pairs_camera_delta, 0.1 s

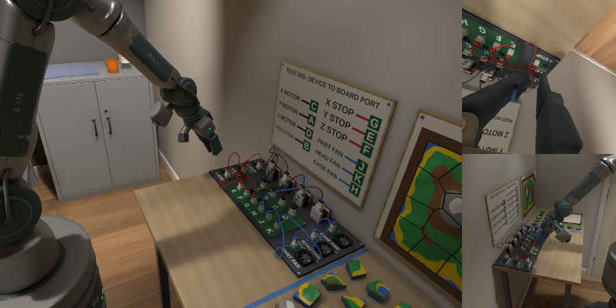R -61 -21 1008, 33 61 73, -64 -43 64, 18. Base. Camera 628, 5 -87 -49

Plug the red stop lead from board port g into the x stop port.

done
